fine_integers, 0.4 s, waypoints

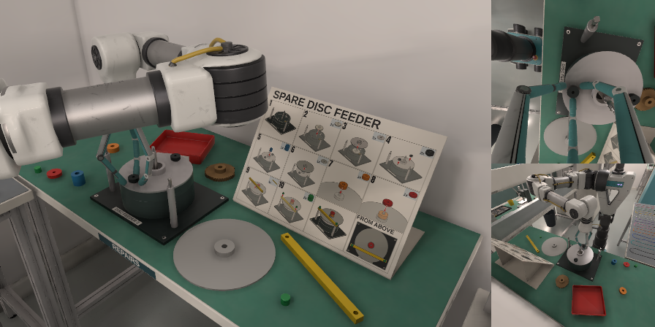R 415 -60 100, 0 0 -100, 93 -37 0, 32, tips 0 -23 199, 19 11 199, -20 11 199. Base. Camera -64 -774 627, 67 54 -51, 62 -78 0
41474,-6008,10019,-25966,-17658,-32,3215,0,-2252,19935,1908,1149,19948,-1984,1089,19934,0,0,0

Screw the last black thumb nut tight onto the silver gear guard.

41457,-6040,10022,-13993,-28080,-37,3021,0,-2000,19936,1664,989,19985,-1778,982,19935,-3,-3,0
